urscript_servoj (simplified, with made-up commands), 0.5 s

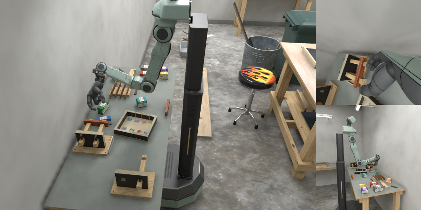R joints 6 9 102 50 -105 33, 496 171 178, -53 75 -40, 78 24 -58, 66, tips 19 14 149, 31 99 150, 8 98 150, -13 48 80. Torso joints 760. Base. Camera -60 1459 1237, 10 -78 -62, -99 -12 0
servoj([0.0977, 0.1654, 1.7722, 0.8806, -1.8367, 0.5681])
rq_move(110)
set_thumb([0.019, 0.014, 0.149])
set_index([0.031, 0.099, 0.150])
set_middle([0.008, 0.098, 0.150])
set_ring([-0.013, 0.048, 0.080])
set_torso([0.760])
set_base([0.000, 0.000, 0.0000])

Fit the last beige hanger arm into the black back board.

servoj([0.4082, 0.2169, 1.6079, 0.8990, -1.9030, 0.3123])
set_index([0.031, 0.098, 0.150])
